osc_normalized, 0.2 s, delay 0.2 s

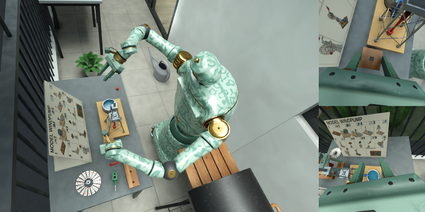R 598 -233 318, 69 18 -70, 25 -97 0, 43. L 631 71 86, 1 -52 -85, -100 -2 0, 57. Base. Camera 682 461 1144, -33 -45 -83, -93 32 20

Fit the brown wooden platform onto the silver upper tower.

[0.000, 0.000, 0.000, 0.000, 0.000, 0.000, 0.21, -0.042, -0.023, 0.292, 0.000, 0.000, 0.000, 0.14, 0.000, 0.000, 0.000]
